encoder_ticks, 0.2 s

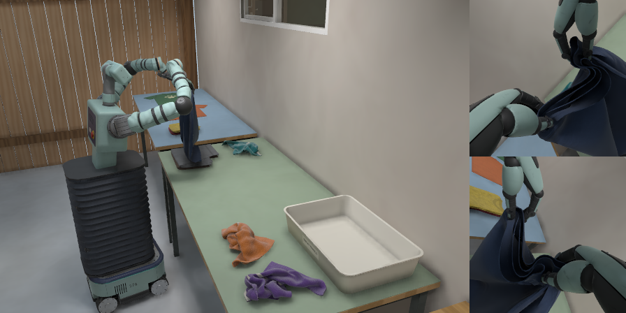R joints 105 51 -43 102 123 -121 87, 486 -66 410, 1 -3 -100, 89 45 0, 0, tips 15 51 100, 18 64 105, 3 62 105. L joints 128 63 -78 109 121 -91 93, 474 64 402, 2 -7 -100, -97 22 -3, 0, tips 13 -52 100, 18 -64 105, 4 -64 105. Torso joints 216. Base. Camera -311 -2133 939, 43 82 -38, 88 -48 -3
3239,2630,1555,3204,3450,677,3034,0,15,51,100,18,64,105,3,62,105,3509,2769,1161,3284,3420,1014,3104,0,13,-52,100,18,-64,105,4,-64,105,216,0,0,2048

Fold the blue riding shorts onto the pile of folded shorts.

3242,2630,1557,3198,3452,676,3031,0,17,70,89,17,46,101,3,52,102,3513,2768,1162,3279,3425,1010,3102,0,17,-70,88,17,-44,100,4,-55,102,216,0,0,2048
